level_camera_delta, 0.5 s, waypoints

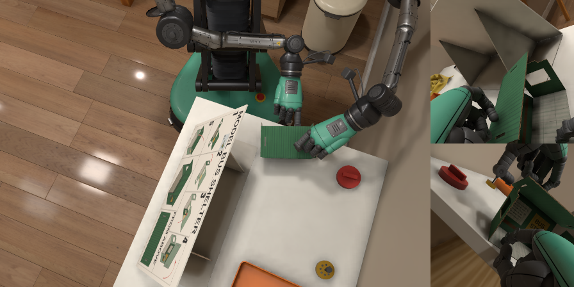R 172 1066 420, -4 92 -40, -9 -40 -91, 0, tips 33 78 95, 29 110 121, 5 41 64, -10 38 59, -22 38 54. L 205 970 315, -19 98 -10, 89 21 41, 28, tips 17 -17 106, 16 -77 107, 6 -44 74, -10 -40 66, -21 -39 59. Base. Camera 1049, -4 95 32, 100 5 0

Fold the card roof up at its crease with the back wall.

R499504500502500501500t500500500i499492502m500500500r500500500l500500501 L497501513501500515499t499500501i500501500m500500500r500500499l499500500 B500500500
